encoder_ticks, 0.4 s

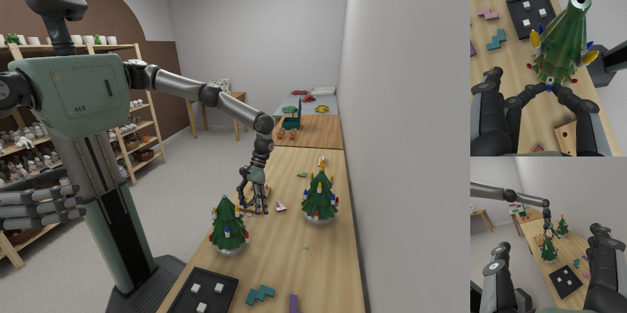R joints 21 64 -7 94 -63 50 132, 534 -281 492, 22 97 -11, 97 -23 -3, 126, tips 0 -75 145, 23 74 147, 0 74 147, -23 74 147. L joints 70 26 -89 40 -70 28 92, 621 188 165, -11 -54 -84, -98 19 0, 8, tips 0 14 145, 23 -79 145, 0 -11 147, -23 -86 142. Torso joints 925. Base. Camera 1010 -387 688, -53 73 -42, 83 55 -9
2284,2771,1973,3118,1329,2617,3554,126,0,-75,145,23,74,147,0,74,147,-23,74,147,2848,2346,1038,2507,1250,2362,3096,8,0,14,145,23,-79,145,0,-11,147,-23,-86,142,925,0,0,2048

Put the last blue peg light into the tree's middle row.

2284,2771,1974,3119,1329,2617,3554,126,0,-75,145,23,74,147,0,74,147,-23,74,147,2836,2360,1063,2553,1254,2330,3121,0,0,6,142,23,-79,145,0,2,141,-23,-89,140,925,0,0,2048
